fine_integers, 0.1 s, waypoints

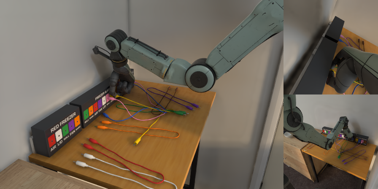R 695 16 43, 11 38 -92, -5 -92 -39, 0, tips 21 44 128, 25 66 131, 8 54 76, -13 51 67. Camera 131 798 494, 44 -80 -41, -87 -48 0
69479,1602,4332,-27421,1040,-1351,0,2055,4364,12812,2461,6625,13132,827,5396,7579,-1331,5124,6737

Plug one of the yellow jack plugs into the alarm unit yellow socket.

70469,1833,4466,-27409,1028,-1601,116,2632,6696,11331,2993,4297,11424,824,5398,7569,-1333,5127,6728
